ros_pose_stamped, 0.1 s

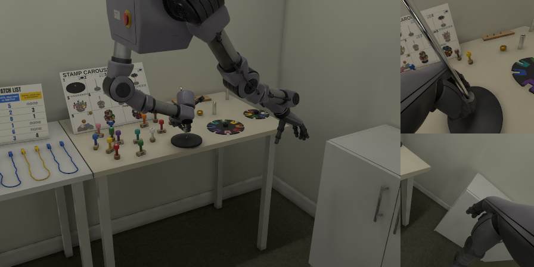R 604 17 890, 0 0 -100, 100 0 0, 96, tips 15 -12 123, 26 105 124, 5 106 125, -16 106 122, -40 102 103. L 309 360 869, 35 6 -93, 17 -98 0, 18, tips 15 -30 124, 22 -64 125, 5 -63 126, -12 -43 55, -28 -40 51. Base. Camera -495 -1167 1608, 45 79 -41, 87 -49 1
right_pose: {position: {x: 0.6041, y: 0.0167, z: 0.8898}, orientation: {x: -0.707, y: -0.707, z: 0.000, w: 0.000}}
right_gripper: {position: 0.0960}
right_thumb: {thumb_x: 0.0150, thumb_y: -0.0120, thumb_z: 0.1231}
right_index: {index_x: 0.0259, index_y: 0.1054, index_z: 0.1244}
right_middle: {middle_x: 0.0050, middle_y: 0.1063, middle_z: 0.1253}
right_ring: {ring_x: -0.0161, ring_y: 0.1062, ring_z: 0.1217}
right_little: {little_x: -0.0397, little_y: 0.1020, little_z: 0.1032}
left_pose: {position: {x: 0.3086, y: 0.3595, z: 0.8689}, orientation: {x: -0.979, y: -0.086, z: -0.182, w: 0.017}}
left_gripper: {position: 0.0183}
left_thumb: {thumb_x: 0.0147, thumb_y: -0.0303, thumb_z: 0.1239}
left_index: {index_x: 0.0219, index_y: -0.0637, index_z: 0.1254}
left_middle: {middle_x: 0.0050, middle_y: -0.0634, middle_z: 0.1258}
left_ring: {ring_x: -0.0118, ring_y: -0.0435, ring_z: 0.0553}
left_little: {little_x: -0.0277, little_y: -0.0400, little_z: 0.0506}
base: {forward: 0.0000, left: 0.0000, turn_left: 0.000}

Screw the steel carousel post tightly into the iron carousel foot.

right_pose: {position: {x: 0.6042, y: 0.0167, z: 0.8899}, orientation: {x: -0.707, y: -0.707, z: 0.000, w: 0.000}}
left_pose: {position: {x: 0.3086, y: 0.3587, z: 0.8648}, orientation: {x: -0.982, y: -0.085, z: -0.166, w: 0.020}}
left_gripper: {position: 0.0035}
left_thumb: {thumb_x: 0.0197, thumb_y: -0.0663, thumb_z: 0.1069}
left_index: {index_x: 0.0199, index_y: -0.0437, index_z: 0.1164}
left_middle: {middle_x: 0.0050, middle_y: -0.0424, middle_z: 0.1148}
left_ring: {ring_x: -0.0116, ring_y: -0.0429, ring_z: 0.0556}
left_little: {little_x: -0.0275, little_y: -0.0399, little_z: 0.0507}
